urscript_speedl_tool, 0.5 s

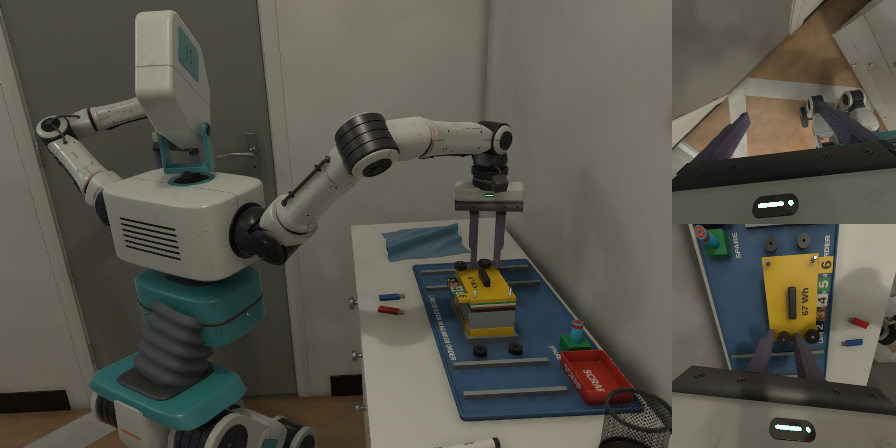R 282 493 1002, 0 100 0, -98 0 20, 34. L -487 453 1522, 0 100 0, 86 0 -52, 128. Base. Camera 610, -2 37 93, 100 6 0

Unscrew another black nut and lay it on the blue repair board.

speedl(in_tool([0.000, 0.000, -0.001, 0.00, 0.01, 0.22]), a=5) # right
rq_move(219) # right
speedl(in_tool([0.000, 0.000, 0.000, 0.00, 0.00, 0.00]), a=5) # left
rq_move(0) # left
set_base([0.000, 0.000, 0.000])
